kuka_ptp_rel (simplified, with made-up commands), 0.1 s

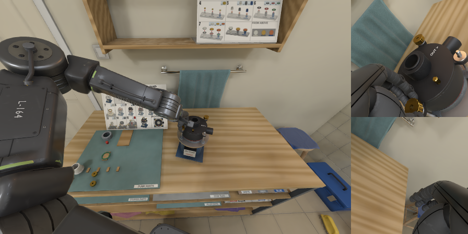R joints 27 105 -3 120 97 -71 29, 418 -384 383, 0 0 -100, 100 0 0, 81, tips 13 -10 103, 18 89 104, 3 90 105, -11 90 102, -24 88 86. L joints 123 39 -126 125 64 -56 85, 483 108 227, -2 1 -100, -99 17 2, 16, tips 14 -26 104, 19 -54 105, 4 -54 104, -8 -34 49, -18 -33 45. Torso joints 717. Base. Head 18 42. Camera 132 25 614, 71 23 -67, 31 -95 0

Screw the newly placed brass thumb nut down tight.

L: PTP_REL {A1 -1.79, A2 1.85, A3 1.53, A4 -2.34, A5 9.16, A6 3.33, A7 -18.91}
L: GRIP(0.4)
L: SET_thumb({thumb_x -0.8, thumb_y 1.1, thumb_z 0.0})
L: SET_middle({middle_x -0.1, middle_y 0.0, middle_z 1.0})
